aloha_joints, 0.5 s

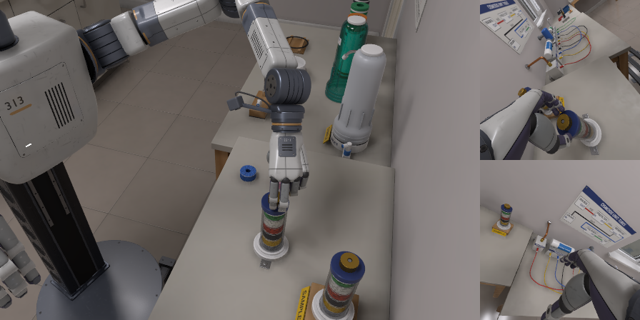R joints 120 60 -76 113 90 -98 52, 472 -257 416, 0 0 -100, 100 0 0, 96, tips 15 -12 123, 21 106 124, 4 106 125, -13 107 122, -28 104 102. L joints 119 47 -126 95 122 -40 -23, 589 190 188, 0 1 -100, -58 81 1, 43, tips 15 -18 124, 24 -76 125, 7 -76 125, -10 -40 66, -22 -39 59. Torso joints 671. Base. Camera 843 -304 800, -42 60 -68, 81 58 1
[2.075, 0.826, -2.197, 1.660, 2.131, -0.707, -0.398, 0.45, 0.015, -0.018, 0.124, 0.024, -0.076, 0.125, 0.007, -0.076, 0.125, -0.010, -0.040, 0.066, -0.022, -0.039, 0.059, 2.088, 1.051, -1.325, 1.974, 1.565, -1.719, 0.914, 1.00, 0.015, -0.012, 0.123, 0.021, 0.106, 0.124, 0.004, 0.106, 0.125, -0.013, 0.107, 0.122, -0.028, 0.104, 0.102, 0.671, 0.000, 0.000, 0.000]

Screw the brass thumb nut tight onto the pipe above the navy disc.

[2.359, 0.626, -2.568, 1.869, 1.524, -0.507, 0.908, 0.45, 0.015, -0.018, 0.124, 0.024, -0.076, 0.126, 0.007, -0.076, 0.125, -0.010, -0.040, 0.066, -0.021, -0.039, 0.059, 2.087, 1.049, -1.326, 1.975, 1.563, -1.718, 0.917, 1.00, 0.015, -0.012, 0.123, 0.021, 0.106, 0.124, 0.004, 0.106, 0.125, -0.013, 0.107, 0.122, -0.028, 0.104, 0.102, 0.672, 0.000, 0.000, 0.000]
